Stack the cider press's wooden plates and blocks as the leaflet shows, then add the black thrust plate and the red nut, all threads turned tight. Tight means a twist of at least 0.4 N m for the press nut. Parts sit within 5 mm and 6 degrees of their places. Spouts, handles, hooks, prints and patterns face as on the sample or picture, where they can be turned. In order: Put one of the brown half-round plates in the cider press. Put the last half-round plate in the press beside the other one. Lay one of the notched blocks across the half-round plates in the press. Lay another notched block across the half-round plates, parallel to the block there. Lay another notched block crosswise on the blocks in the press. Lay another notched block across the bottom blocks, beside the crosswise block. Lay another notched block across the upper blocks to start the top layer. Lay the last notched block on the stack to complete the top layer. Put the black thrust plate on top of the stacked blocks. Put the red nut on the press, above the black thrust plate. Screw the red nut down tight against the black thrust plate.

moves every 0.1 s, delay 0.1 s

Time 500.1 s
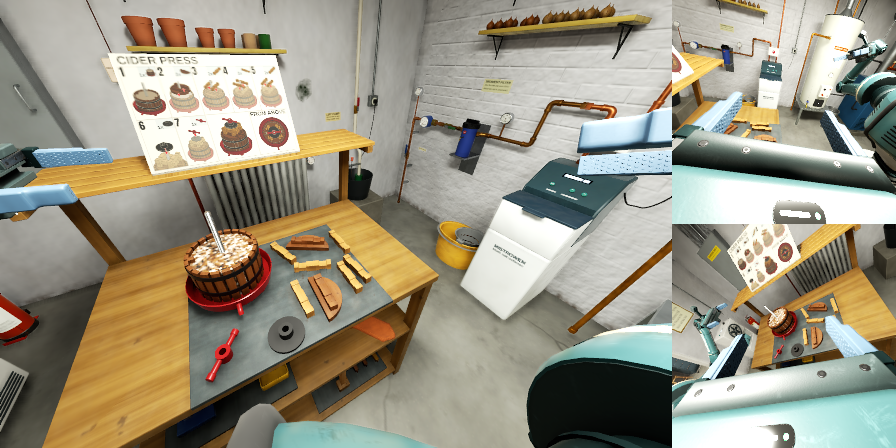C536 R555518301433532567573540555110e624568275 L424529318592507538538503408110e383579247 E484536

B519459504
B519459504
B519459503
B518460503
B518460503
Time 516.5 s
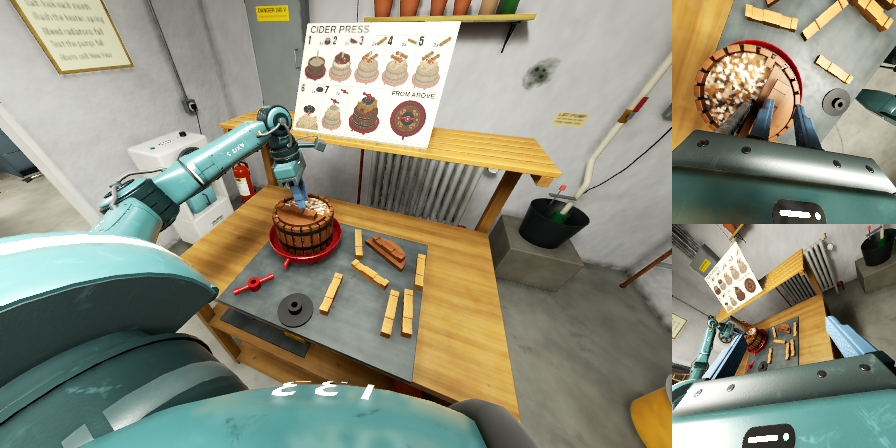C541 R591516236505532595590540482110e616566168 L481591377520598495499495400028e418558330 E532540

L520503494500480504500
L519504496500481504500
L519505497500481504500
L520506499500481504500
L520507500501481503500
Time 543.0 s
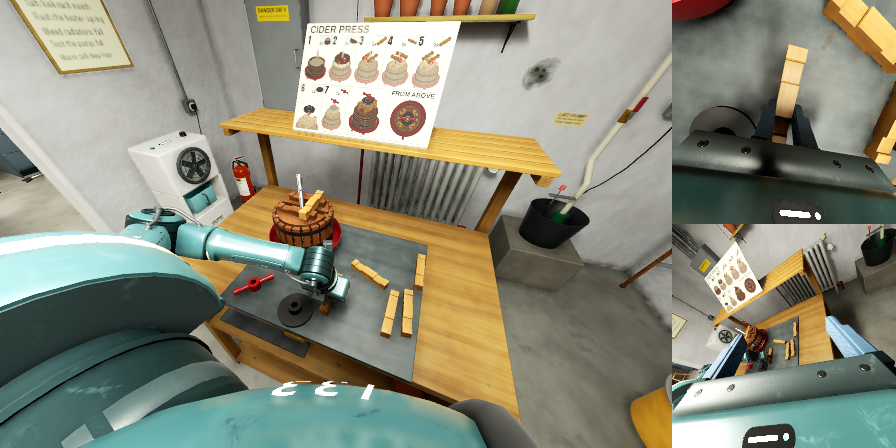C541 R591516236505532595590540482110e616566168 L497639336510596527593501464022e418570326 E532540

L492470502
L483464504
L475459507
L470456509
L467456510
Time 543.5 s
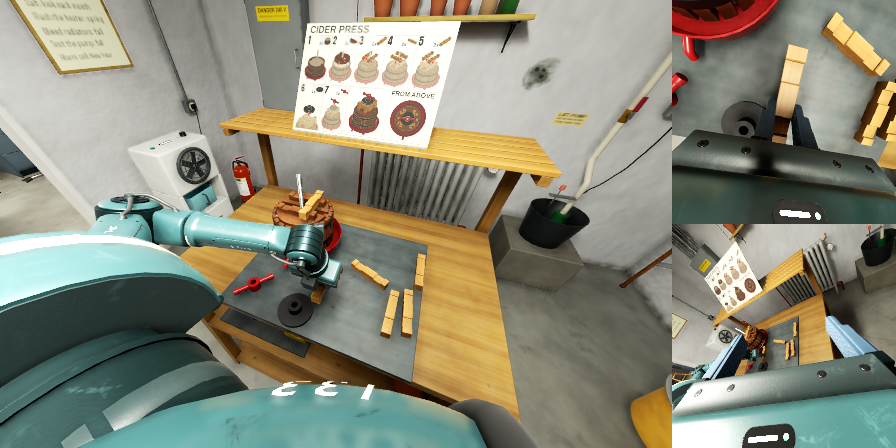C541 R591516236505532595590540482110e616566168 L489622338510596528593501464022e407558323 E532540

L466457512
L465459515
L464461518
L465464523500501500500
L466468529
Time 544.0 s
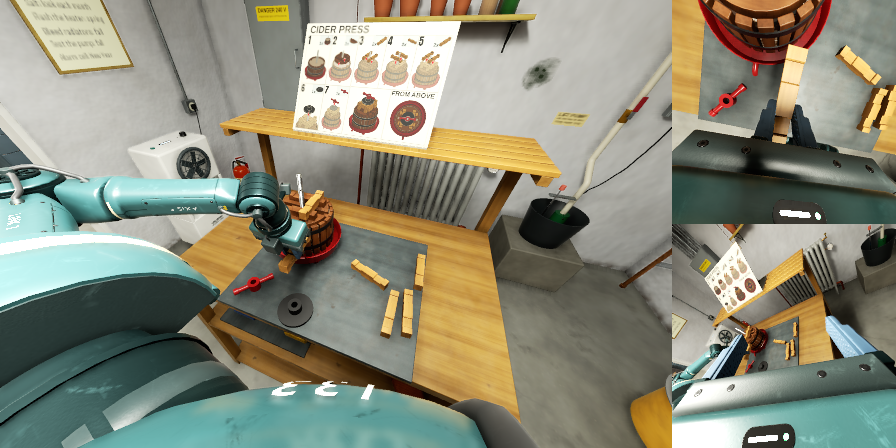C541 R591516236505532595590540482110e616566168 L471600346510596527593501464022e392541310 E532540

L471475538
L476483545
L487493551500501501500
L497500555
L507505555501501501500
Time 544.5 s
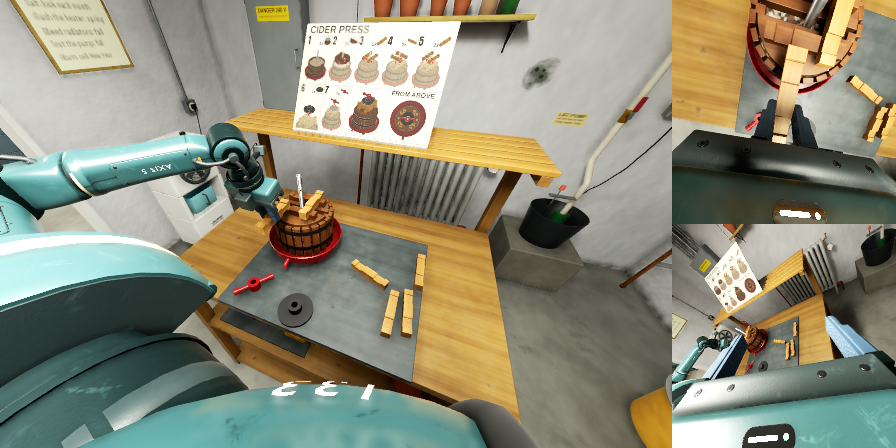C541 R591516236505532595590540482110e616566169 L460591368510596526593500462022e393542312 E532540

L513506553e529516532
L515506546
L514504536
L510504521
L505503510501500500500
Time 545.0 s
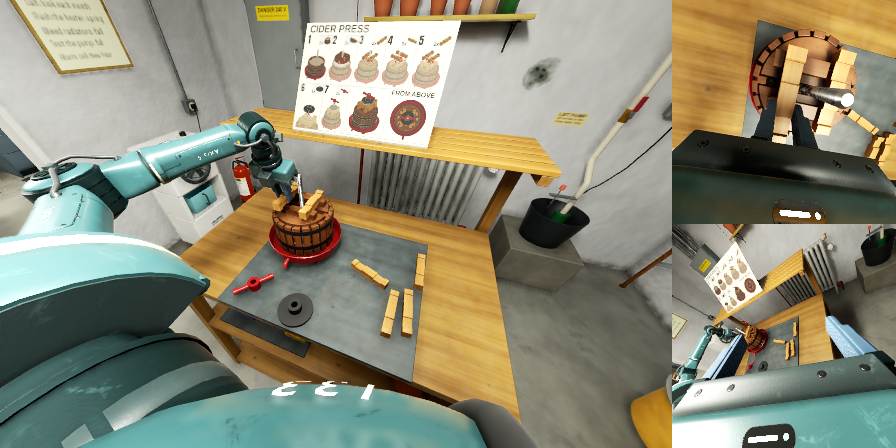C541 R591516236505532595590540482110e616566168 L466593392510596527592501462022e406548325 E532540

hold
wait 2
L500500500
hold
hold
L501503500
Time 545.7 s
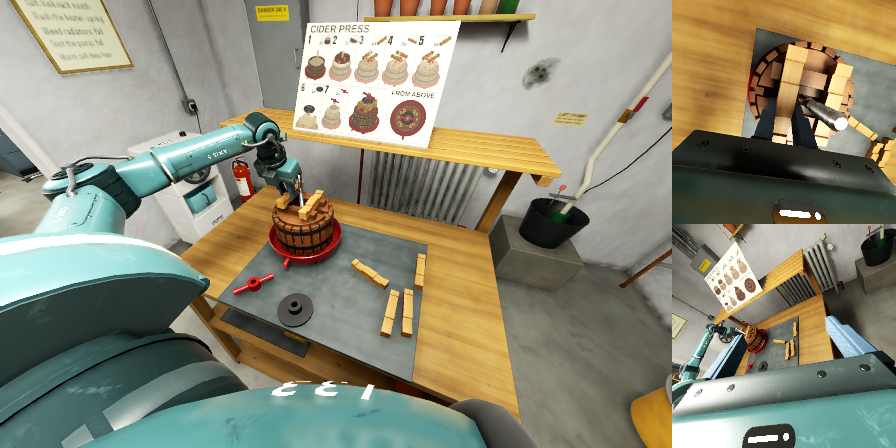C541 R591516236505532595590540482110e616566168 L466593393510596527592501462022e407548325 E532540

L501507500
L500509500
L500509500
L500508501500500499500
L500506500
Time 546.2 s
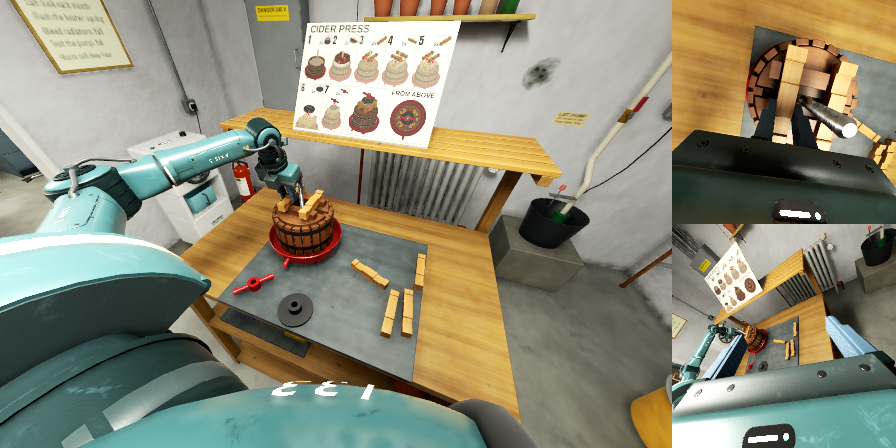C541 R591516236505532595590540482110e616566168 L466597393510596527592501462022e407549325 E532540

L500504500
hold
hold
hold
L500501500500500500510
L500501500500500500507
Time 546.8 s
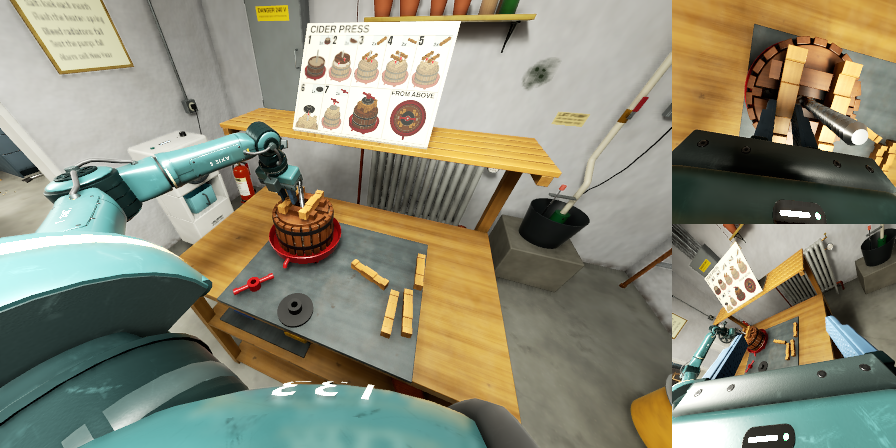C541 R591516236505532595590540482110e616566168 L466598393511596527592501462023e407549325 E532540

hold
hold
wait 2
L500490500
L501481500
L503478497
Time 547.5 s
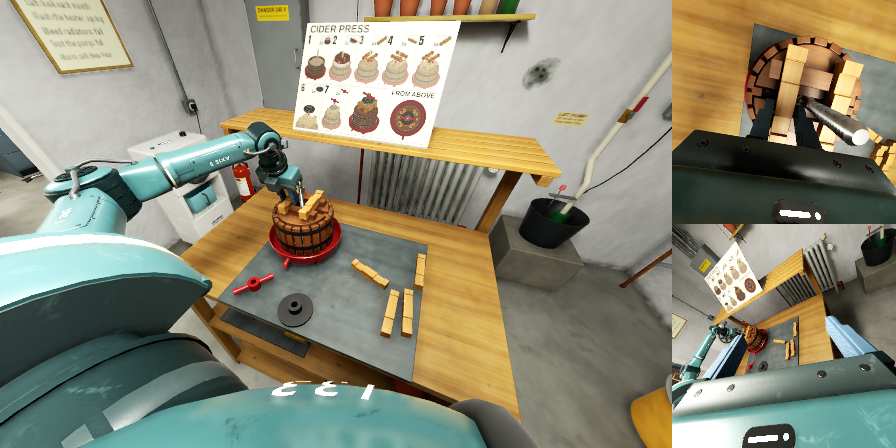C541 R591516236505532595590540482110e616566168 L466596393511596527592501462029e407549325 E532540

L506482492
L515487482
L526491471
L534497463500499500500
L537502460
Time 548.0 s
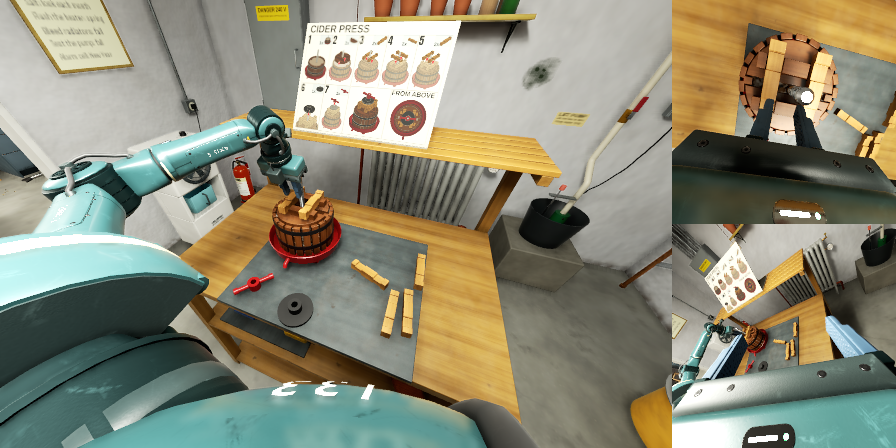C541 R591516236505532595590540482110e616566168 L474589383511596527592501462029e408548326 E532540

L539509461500498500500
L540515462
L540520465500498499500
L540523467500498499504e527511513
L540525468500498500500
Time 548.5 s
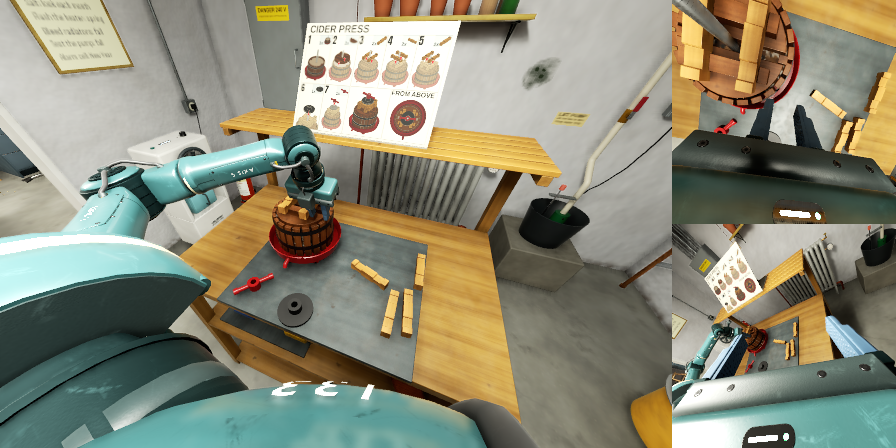C541 R591516236505532595590540482110e616566168 L495595364510595529594500465030e418554331 E532540

L541527469500498500500
L540528469501498499500
L540528470501498499500
L540527469
L540526469500498500500
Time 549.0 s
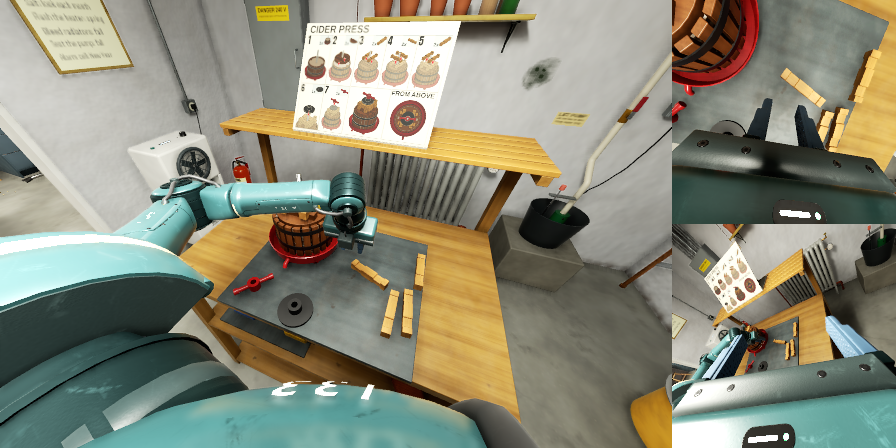C541 R591516236505532595590540482110e616566168 L516610347509595530595501468033e438564336 E532540

L540524469501498499500
L540524468501498499500
L541523467
L540522467500499500500
L534518471
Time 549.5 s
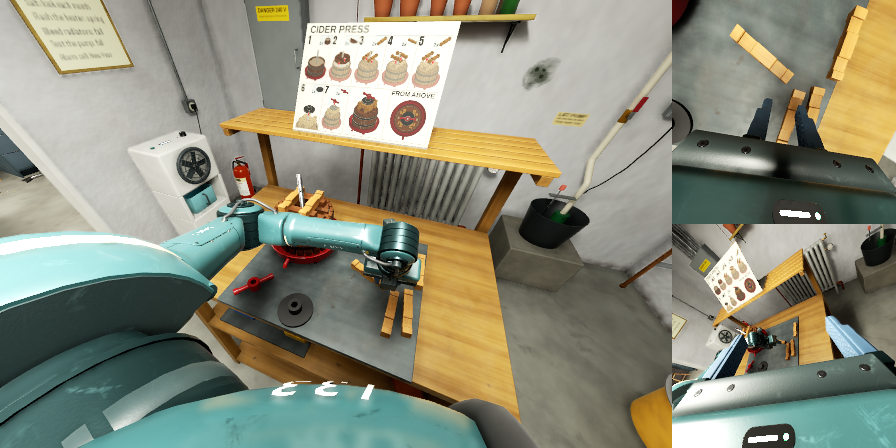C541 R591516236505532595590540482110e616566168 L537622330509595531596500471033e462575333 E532540

L527514476
L517509485500500499500
L508504493
hold
L500501500
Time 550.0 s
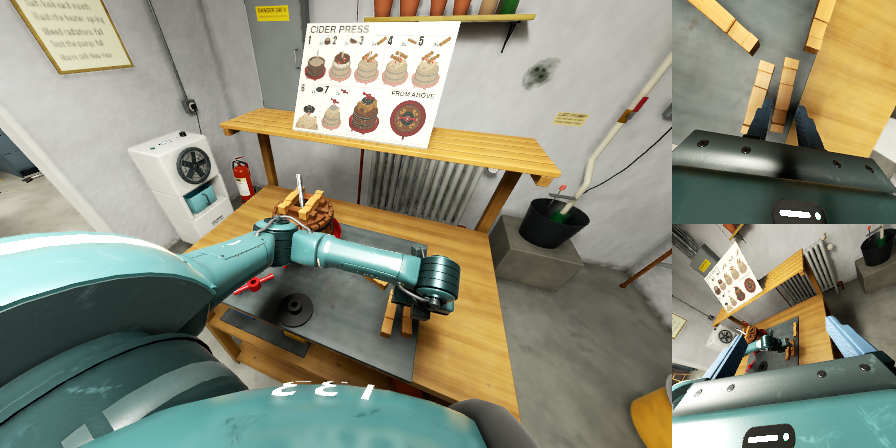C541 R591516236505532595590540482110e616566168 L547627321509594532596500472033e471579329 E532540

hold
hold
hold
L500507500
L500515500
L500522500500500501500
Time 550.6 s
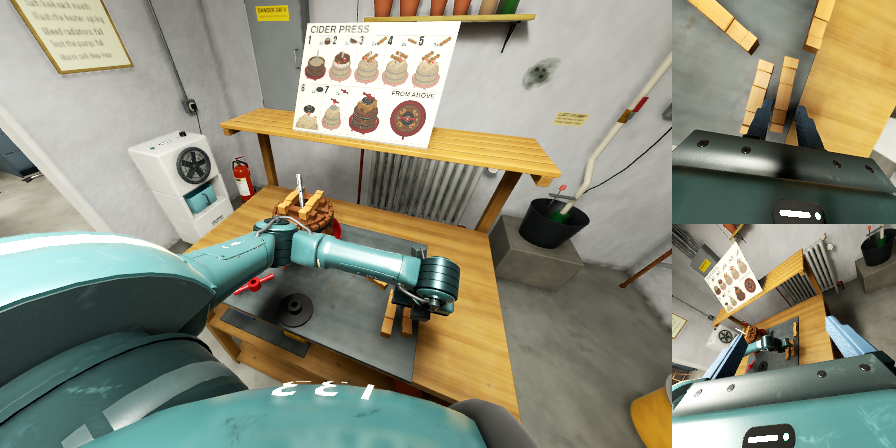C541 R591516236505532595590540482110e616566168 L547630321509594531596500472033e470580329 E532540

L500523500
L500519500
L500514500
L501507500
hold
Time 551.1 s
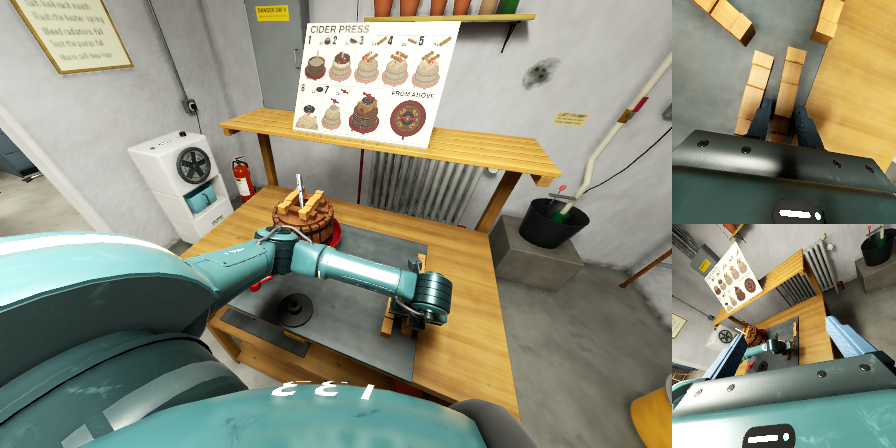C541 R591516236505532595590540482110e616566168 L547639321509595531596501472033e470583327 E532540

L500500500
L500500500500500500467
L499500500
hold
hold
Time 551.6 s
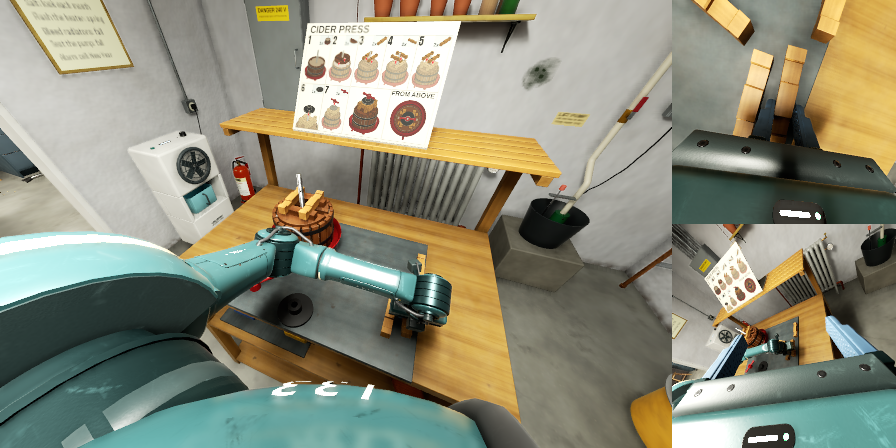C541 R591516236505532595590540482110e616566168 L547639321509595532596501472022e470583327 E532540

hold
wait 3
L500491500
L499481501e500490506
L495470505500498500500e497485510
L489465510499494500500
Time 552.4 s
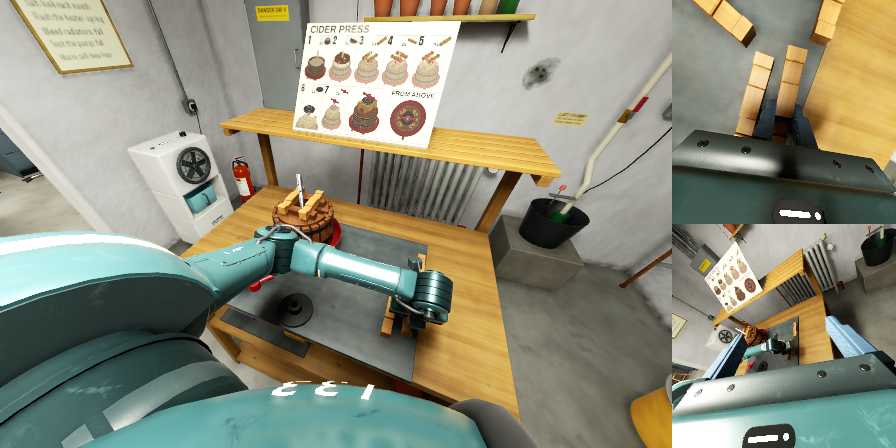C541 R591516236505532595590540482110e616566168 L546634321509594532596501472022e470580329 E532540

L483464516498489500500
L478466520497484499500
L475468523496482499500e482483511
L474472523497481500500e482477513
L474472524497481501500e482472513
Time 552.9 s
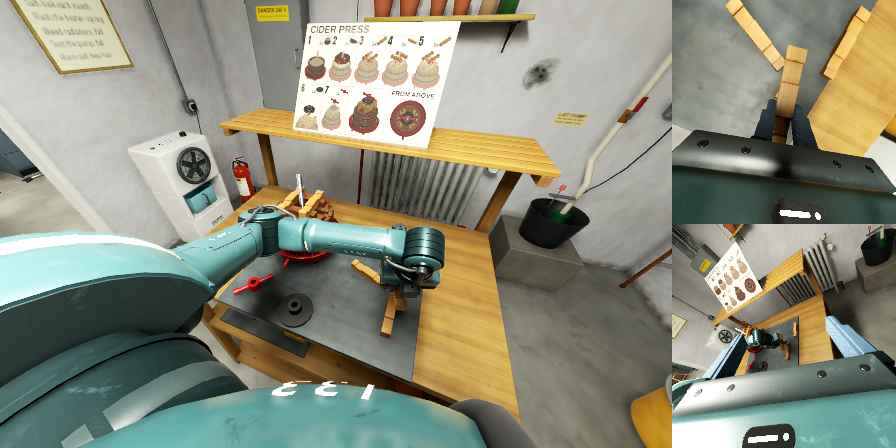C541 R591516236505532595590540482110e616566168 L536616331503596528600498496022e461571335 E532540

L473473523497481501500e481466513
L472473524498481500500e479466511
L472474523499481500500e478466509
L471474523499481501500e478470506
L471475524499481501500e480473503
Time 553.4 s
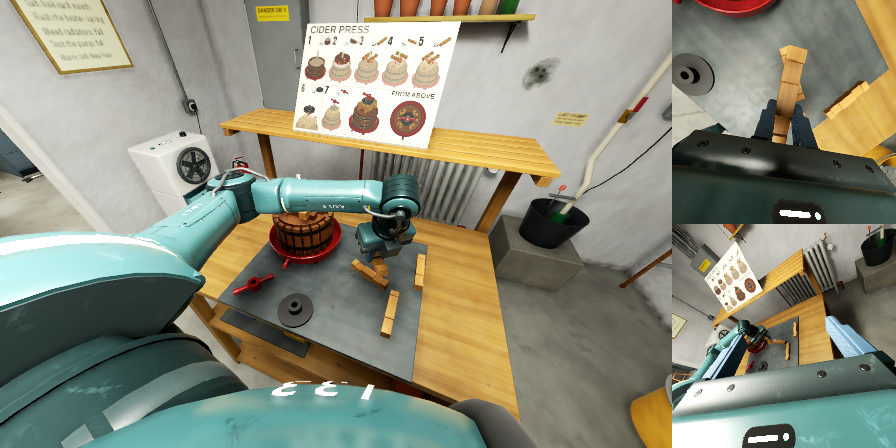C541 R591516236505532595590540482110e616566168 L522602344493597524595499531022e450554340 E532540

L470476524499481502500e480471502
L468477524500481502500e478474500
L468479524500481501500e478482498
L467481525501481501500e479480497
Re500501501 L466485526501481502500e481483496
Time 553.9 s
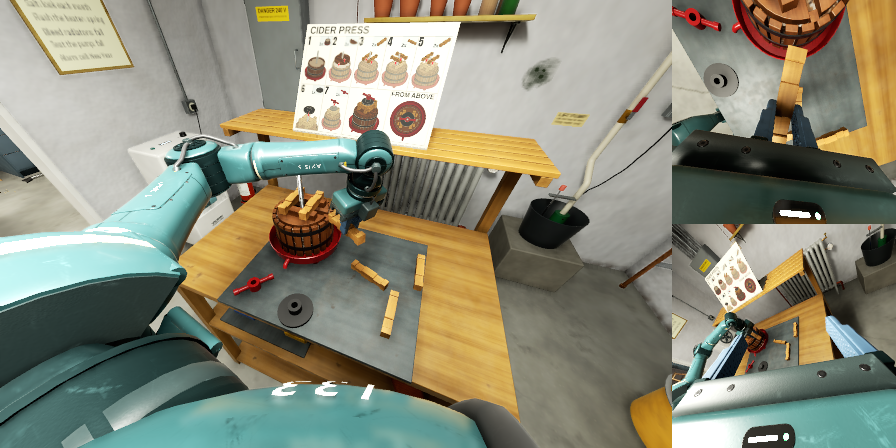C541 R591517236505532595590540482110e616566169 L505591356483597519579502562022e439542340 E532540

L466487527501481503500e484489496
L465492528502481503500e486495496
L465495529503481502500
L465500529503482502500
L465503530502483503500
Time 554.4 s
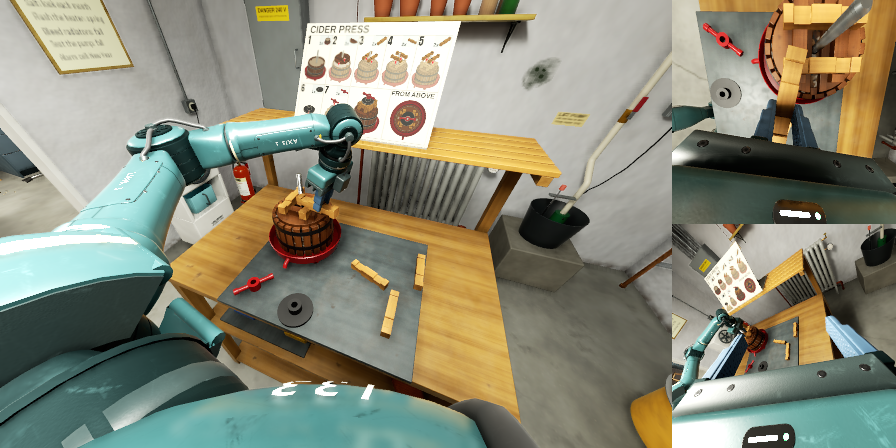C541 R591516236505532595590540482110e616566169 L487586371473595514553502585022e430539338 E532540

L469508528502488503500
L475510524502493501500
L485508515
L493504507
hold
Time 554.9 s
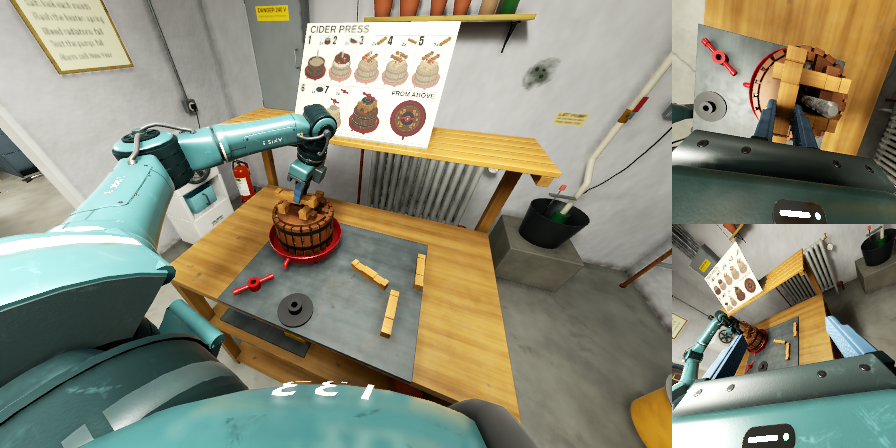C541 R591516236505532595590540482110e616566169 L475589383469594512539501592022e427540337 E532540

hold
hold
L500500500
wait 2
L500504499
L500508499499500501500
L500509500
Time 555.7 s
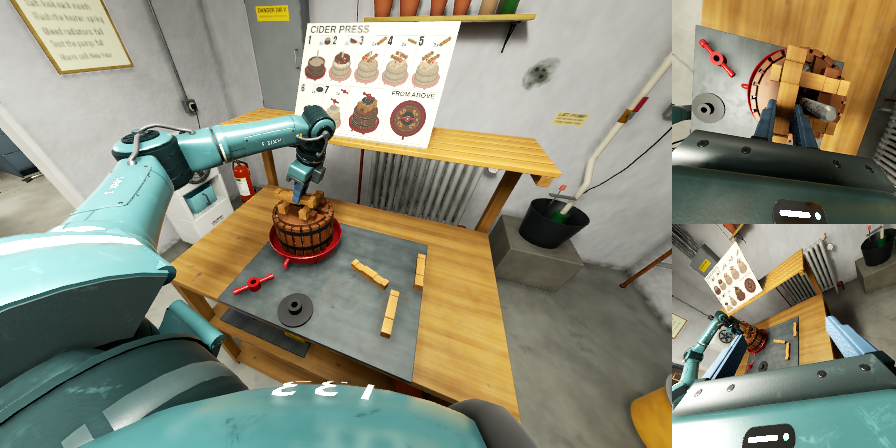C541 R591516236505532595590540482110e616566169 L475591383469594512539501592022e428541337 E532540

L501508501
L500508500
L500507499
L500504500
L500502500
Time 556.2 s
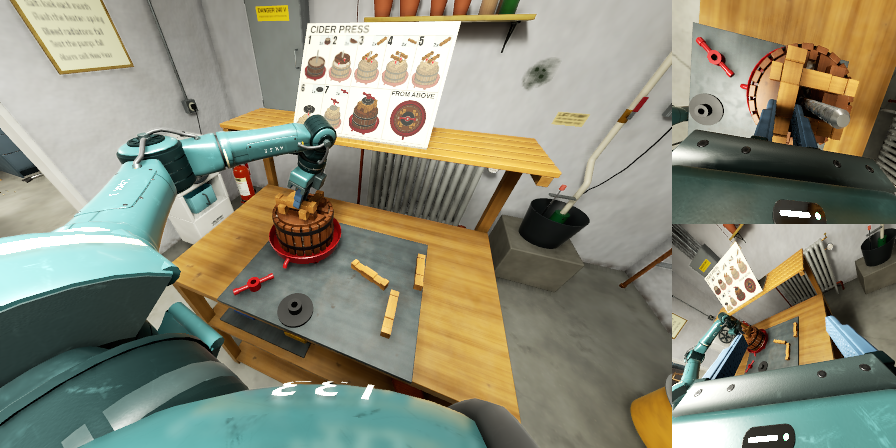C541 R591516236505532595590540482110e616566169 L475595383468594512539502592022e428542337 E532540

L500501500
hold
L500501500500500500510
L500501500500500500507
hold
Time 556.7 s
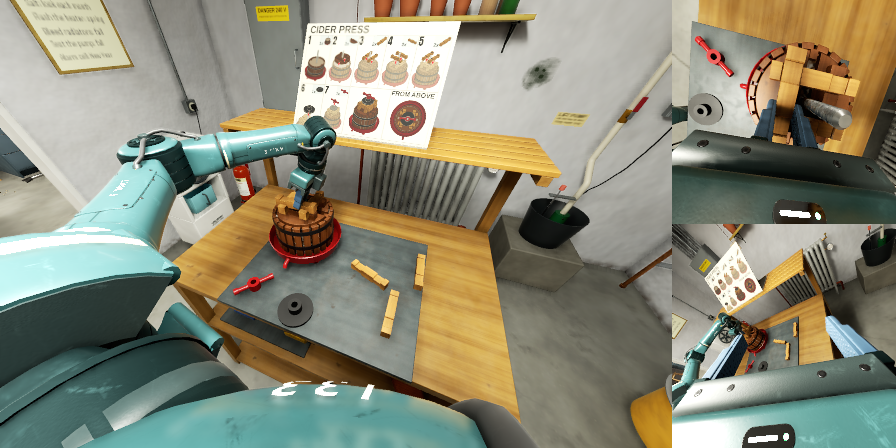C541 R591516236505532595590540482110e616566169 L475595383469594512539501592028e428542337 E532540

hold
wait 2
L500491500
L500482500
L502479499
L506483496
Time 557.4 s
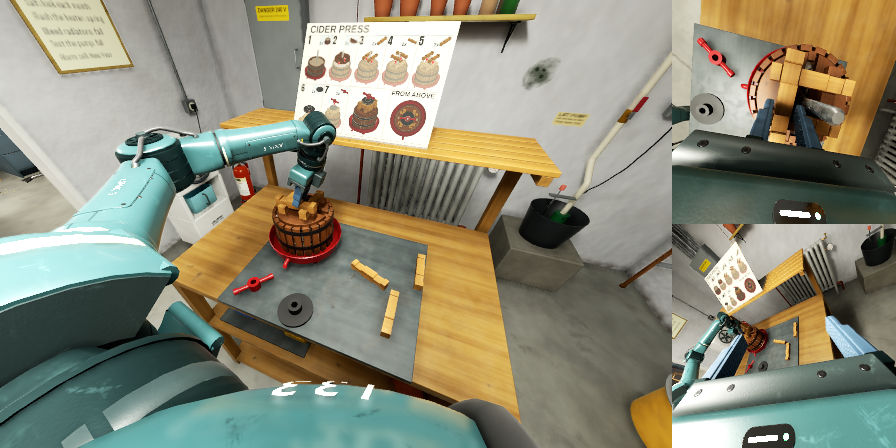C541 R591516236505532595590540482110e616566169 L475590383469594512539501592029e428540337 E532540

L517489490500502500500
L529496484500503500500
L539506479500506500500
L543516477500508500500e524503507
L541527478500509500500
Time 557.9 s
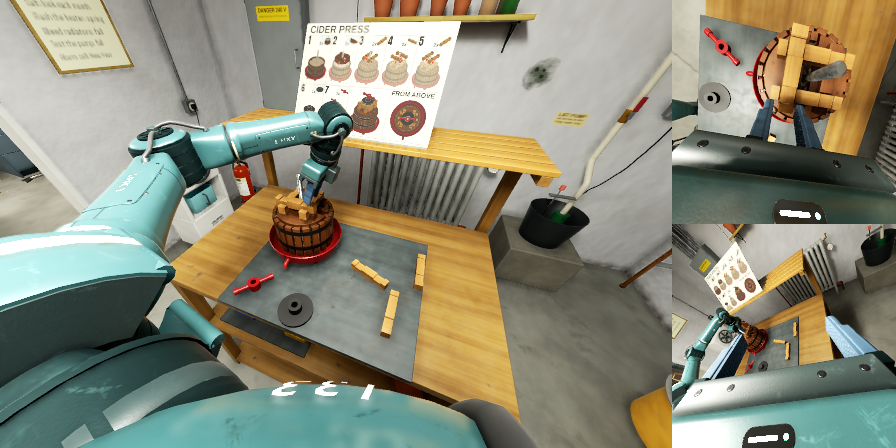C541 R591516236505532595590540482110e616566169 L490589374470594515546501589029e437540340 E532540

L538534480500509499506
L535540481500510499500
L534542482500510500500
L534541482500510500500
L535539481501509500500
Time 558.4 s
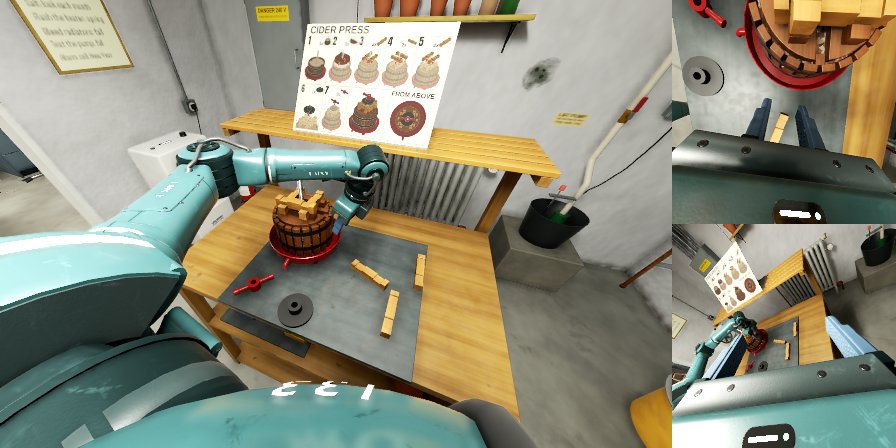C541 R591516236505532595590540482110e616566169 L507608365472594519560501580035e450549341 E532540

L536537480501508500500
L536535479500507500500
L532530481500505499500
L526523484
L516514491
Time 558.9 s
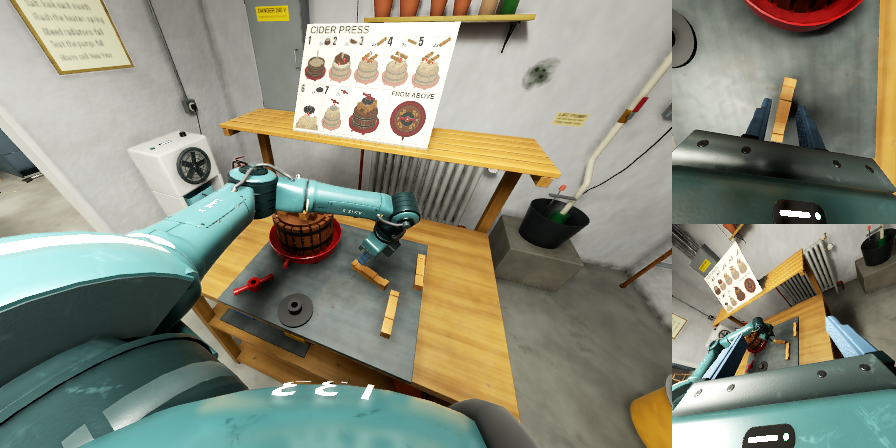C541 R591517236505532595590540482110e616566169 L525625354475594523569501572035e466558338 E532540

L507507496
hold
hold
hold
hold
hold
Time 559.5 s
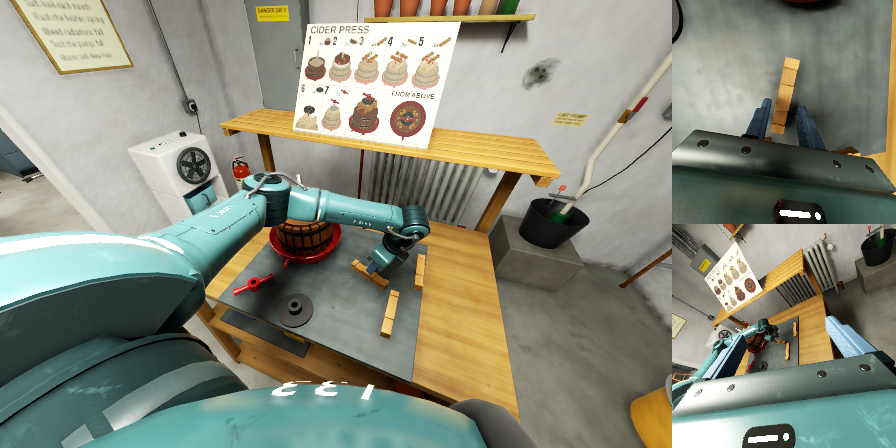C541 R591516236505532595590540482110e616566169 L528628353475594523569500572035e468559338 E532540

L500507500
L501515500500500501500
L501521500
L500522500
L500519500
L500514500
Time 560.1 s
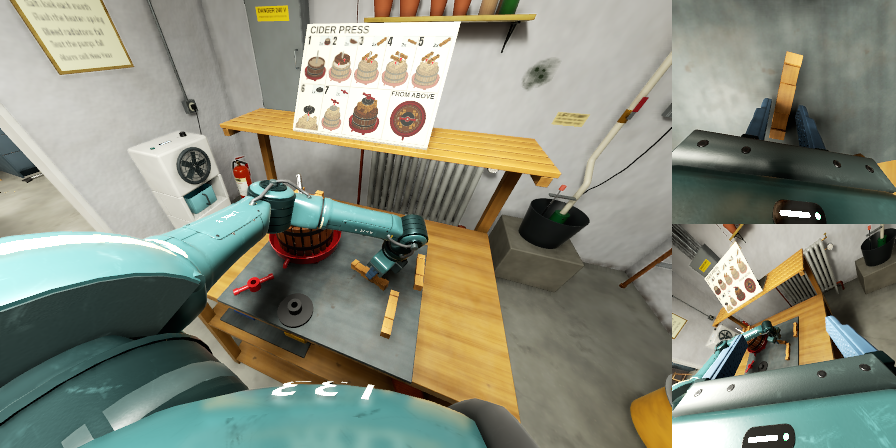C541 R591516236505532595590540482110e616566169 L528637353475594523569501572035e470564336 E532540

L500507500
hold
hold
L500500500500500500465
hold
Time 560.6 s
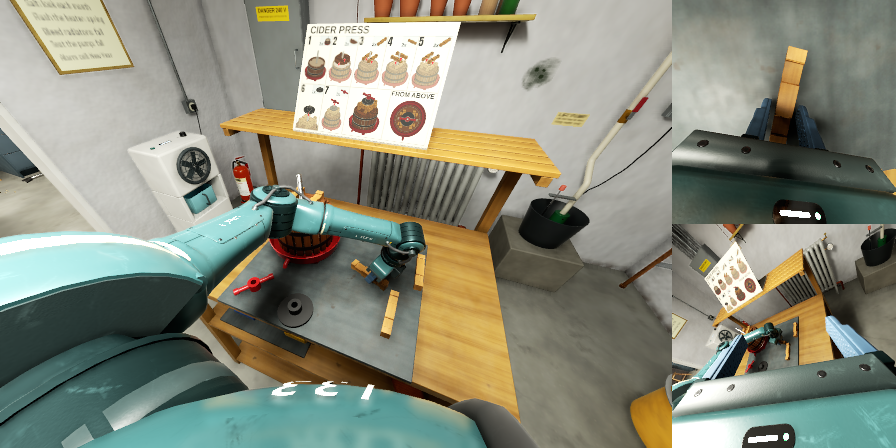C541 R591516236505532595590540482110e616566169 L528639353475594523569501572031e470565336 E532540

hold
hold
hold
hold
L500491500
L499480501
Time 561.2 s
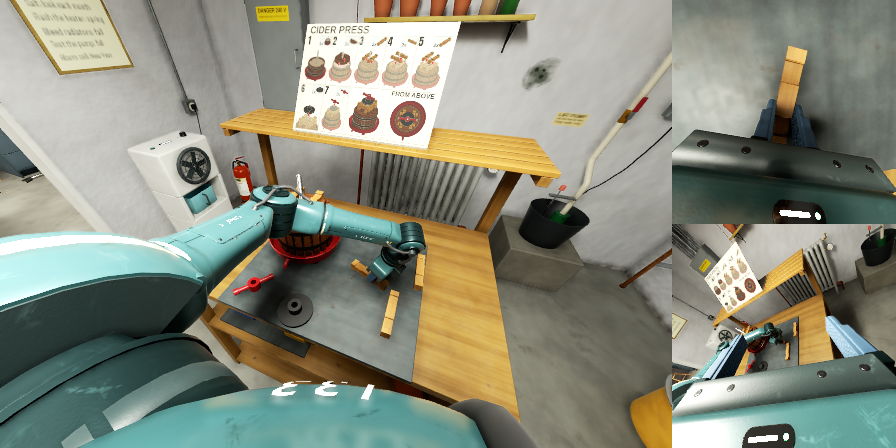C541 R591516236505532595590540482110e616566169 L528638352475594523569501572022e470564336 E532540

L495467506e492480508
L490459512
L487453518
L484451522500499500500
L482451524500497500500
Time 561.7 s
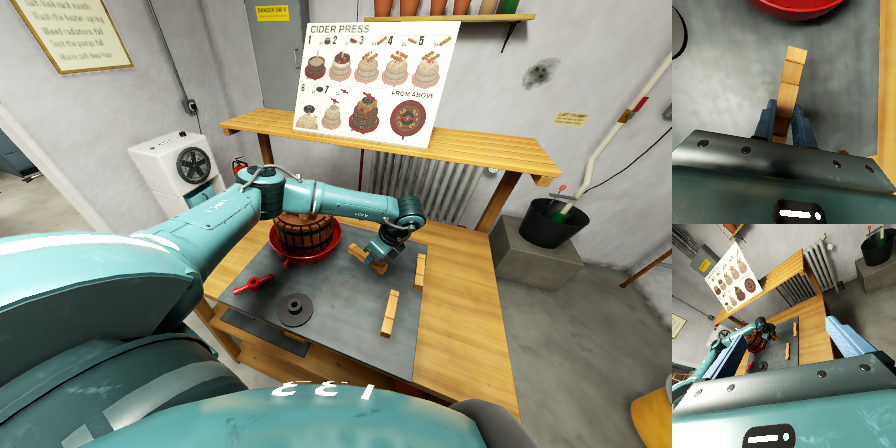C541 R591516236505532595590540482110e616566169 L524619358475594523569501572022e463552340 E532540

L481452526500495500500
L480453528500493500500
L479456530500491501500
L475461533500490501500
L471466536500489500500
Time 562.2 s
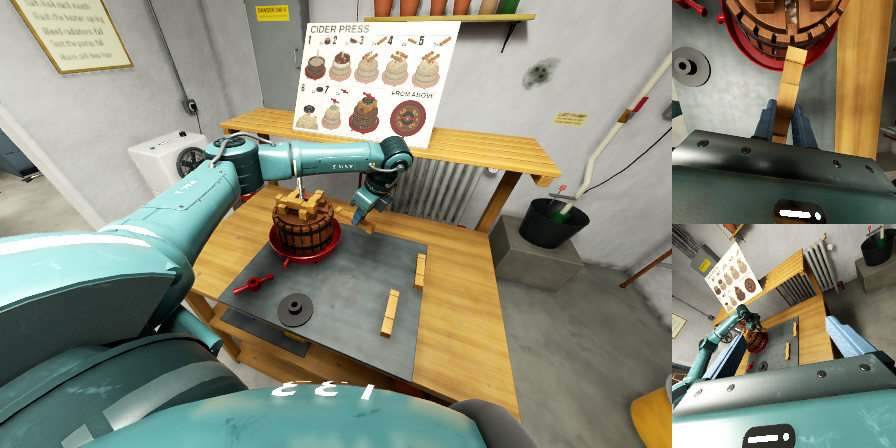C541 R591516236505532595590540482110e616566169 L514595373472594520560501580022e456541342 E532540

L465476537500489500500
L460485537500490501500
L456495535501490501500
L454502531501490501500
L457507525501493501500
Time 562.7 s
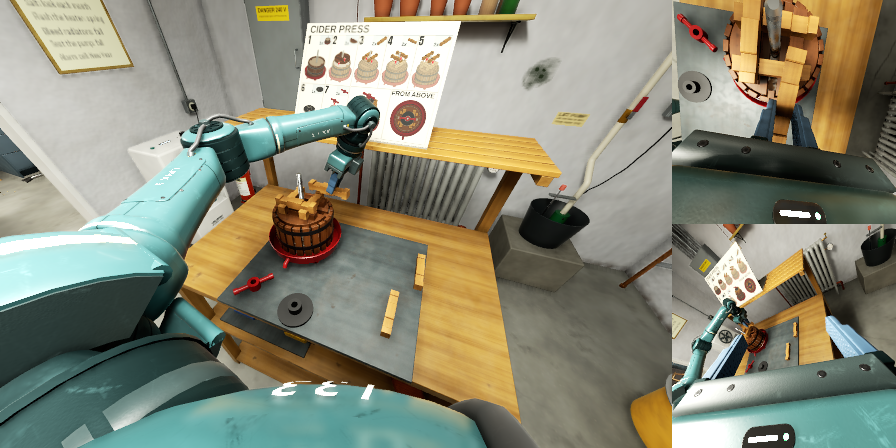C541 R591516236505532595590540482110e616566169 L491586394468594513542501591022e448538341 E532540

L466508518500496500500
L479506511
L491504505
hold
hold
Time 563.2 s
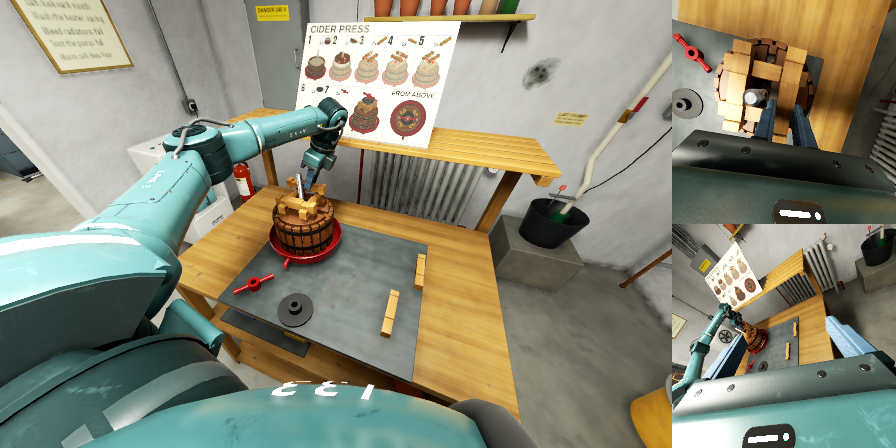C541 R591516236505532595590540482110e616566169 L481589399468594512538501592022e444539341 E532540

hold
L500500500
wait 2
L500504499
L500508499
L500509500
L500508500
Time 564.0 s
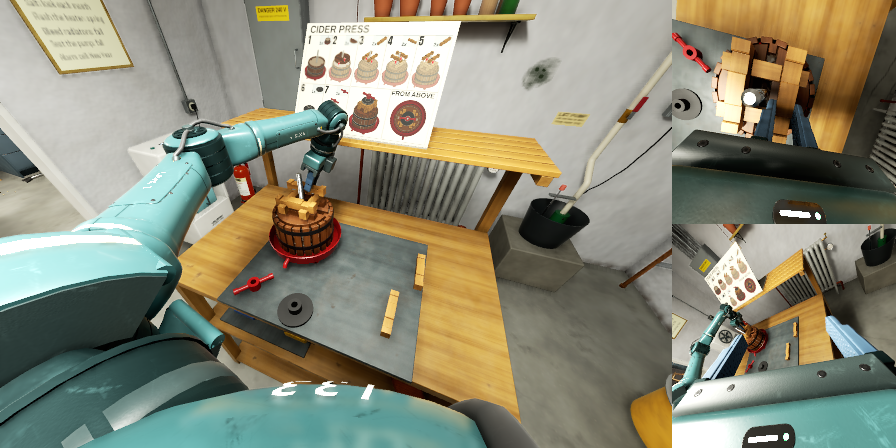C541 R591516236505532595590540482110e616566169 L481591399468594512539501592022e444541341 E532540

L500508500
L500507500
L500504500
hold
hold
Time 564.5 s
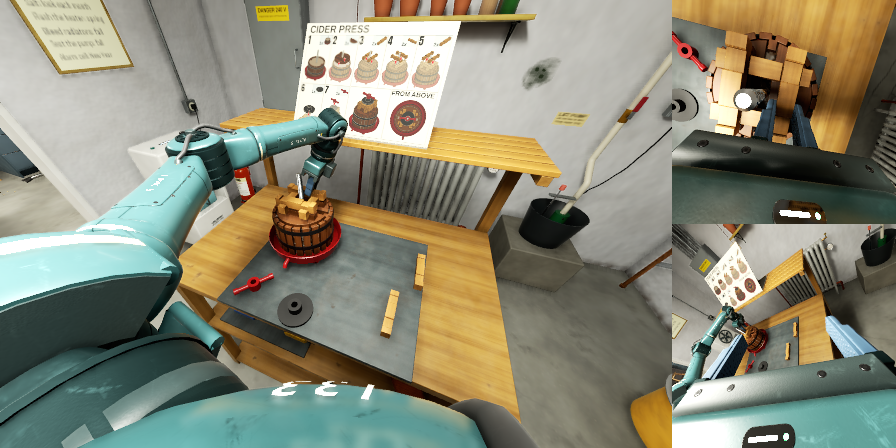C541 R591516236505532595590540482110e616566169 L481594399468594512538501592022e444542341 E532540

L500501500500500500510
L500501500500500500507
hold
hold
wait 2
L500491500
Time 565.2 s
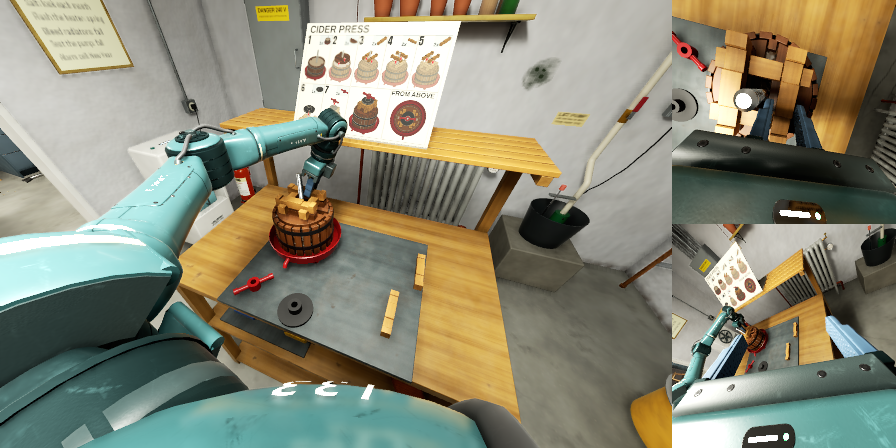C541 R591516236505532595590540482110e616566169 L481595399468594512538501592029e444542341 E532540

L500482500
L502479499
L506483496500501500500
L518490491500505500500
L528497485499508499500
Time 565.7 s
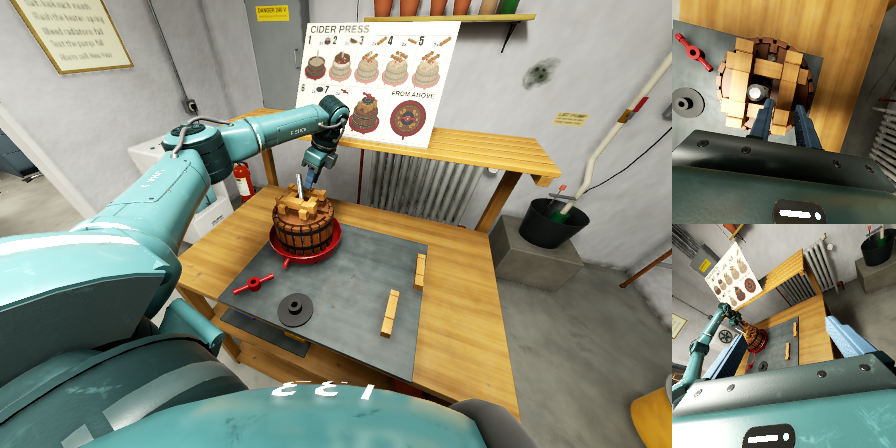C541 R591516236505532595590540482110e616566169 L484586397468594513541501591029e445539341 E532540

L534503482498513498500
L535507482497517497500e508501501
L536510482498519497500e509500501
L535512482498519497500
L534513482498520498500
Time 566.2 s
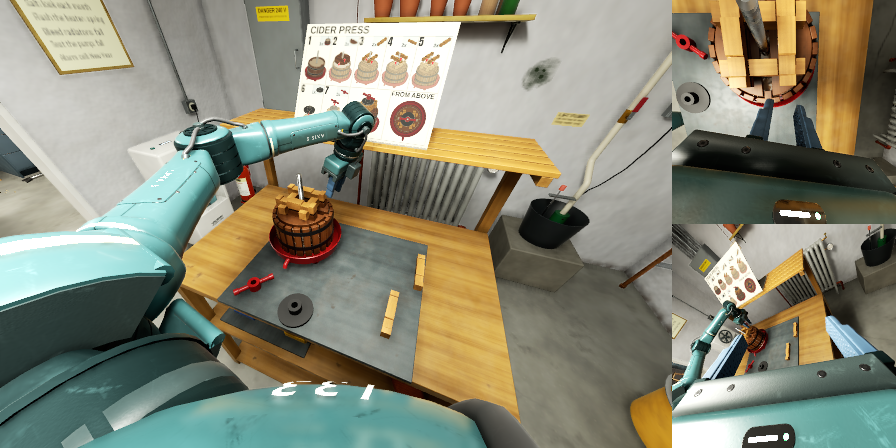C541 R591516236505532595590540482110e616566169 L502590387477596518566502575029e449539341 E532540

L534514482499520498500
L533517483500519498500
L533518483500519498506
L532518483500519498500
L532519483501520499500
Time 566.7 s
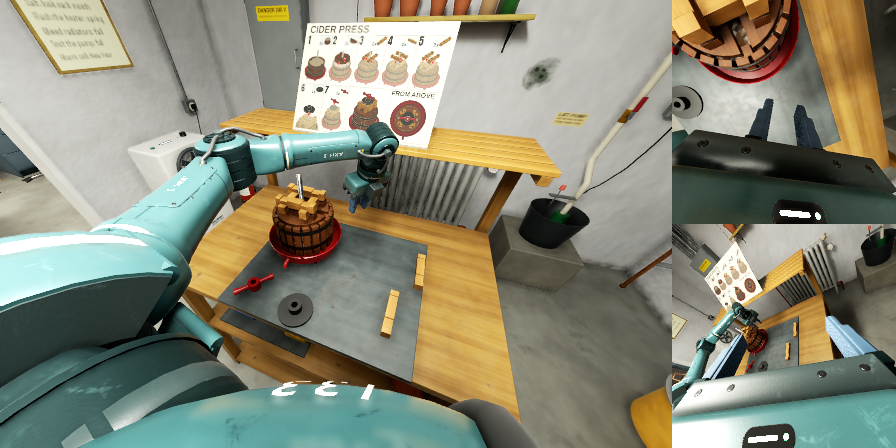C541 R591516236505532595590540482110e616566169 L520599378487596523588500548035e455543341 E532540

L532520484501520499500
L532521484501519499500
L531521484502519499500
L531521484503519499500
L531521484503520499500
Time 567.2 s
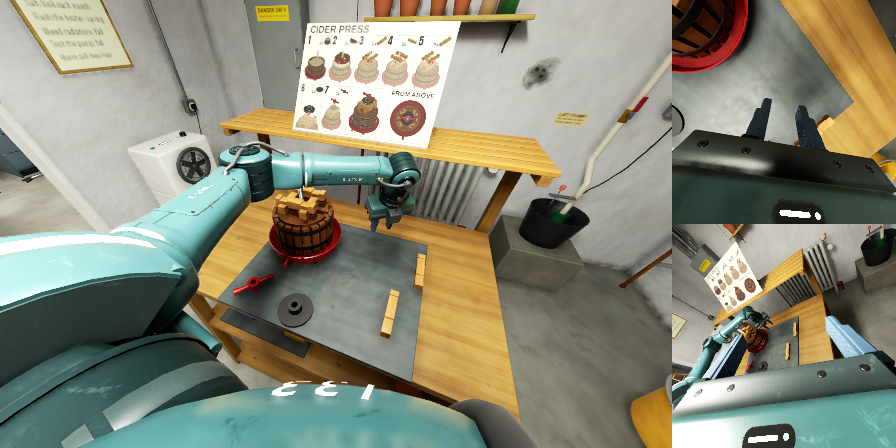C541 R591516236505532595590540482110e616566169 L536610369498596529599498514035e464549341 E532540

L531521484503519500500
L530520484504519500500
L531520484504519500500
L531521483505519501500
L533520483505518501500
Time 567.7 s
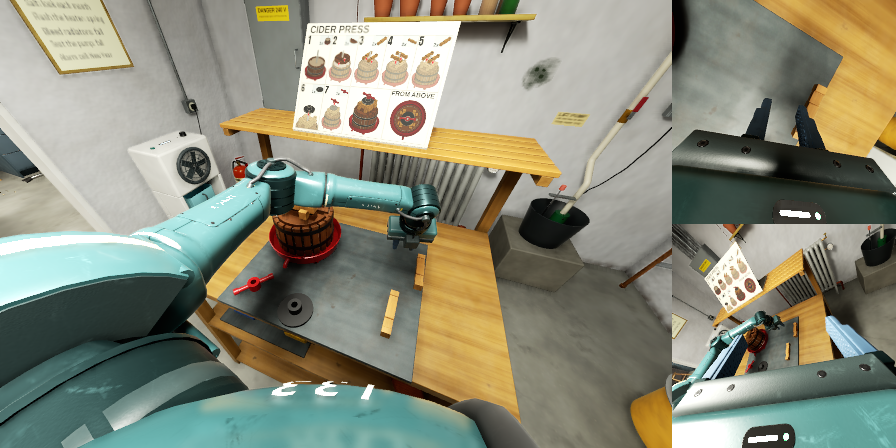C541 R591516236505532595590540482110e616566169 L553621361509593534598499479035e474554338 E532540

L531519483504513500500
L526517486502507500500
L517512491501503500500
L508506496
L502502499
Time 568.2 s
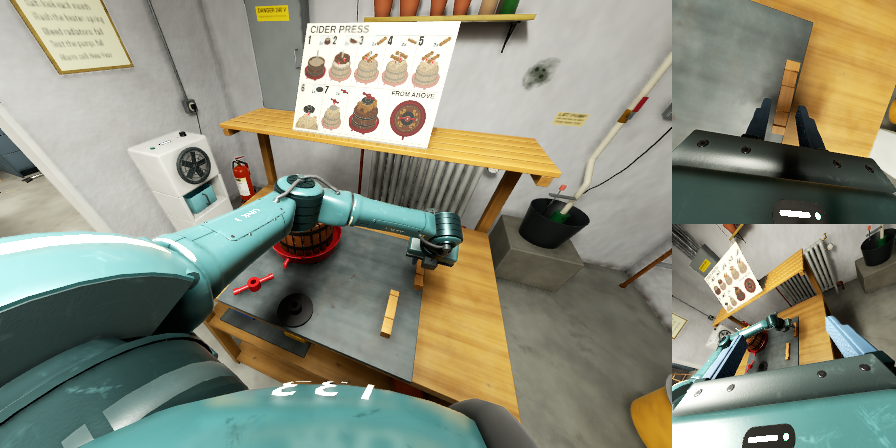C541 R591516236505532595590540482110e616566169 L564628354513592537594501466035e484558333 E532540

hold
hold
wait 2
L500507500
L500515500500501501500
L500522500
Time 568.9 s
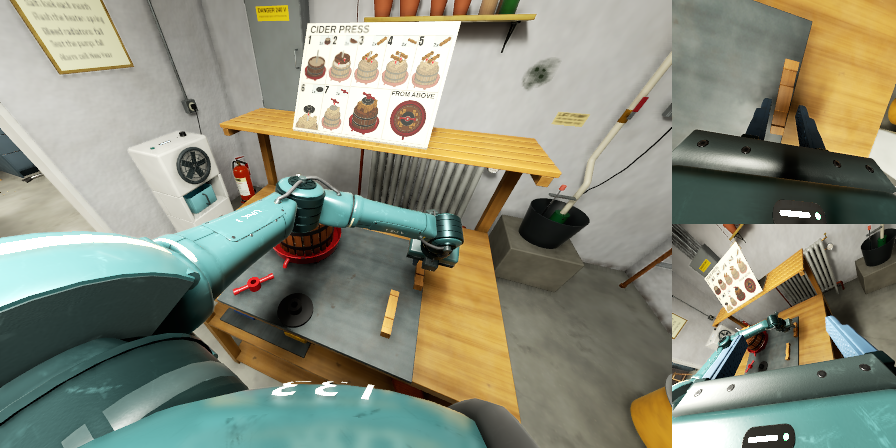C541 R591516236505532595590540482110e616566169 L564630354513592537594500466035e484560333 E532540

L501522500
L501519499
L500514499
L500507501
hold
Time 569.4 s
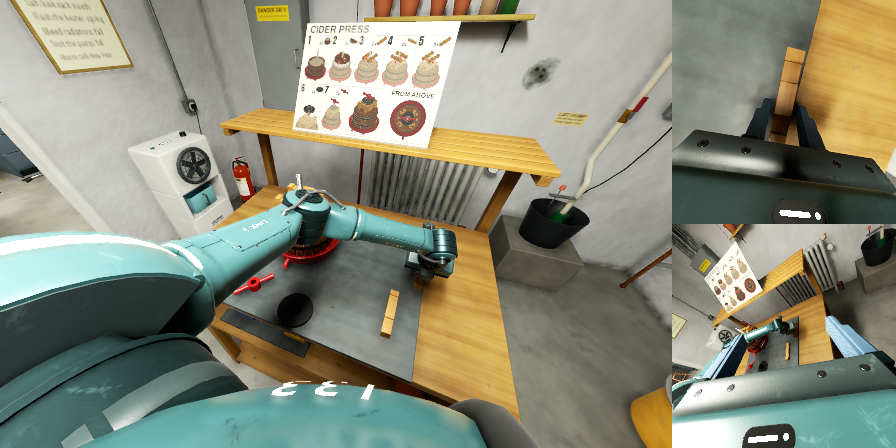C541 R591516236505532595590540482110e616566169 L564639354513592536594501465035e486564331 E532540

hold
L500500499500500500465
hold
L499500500
hold
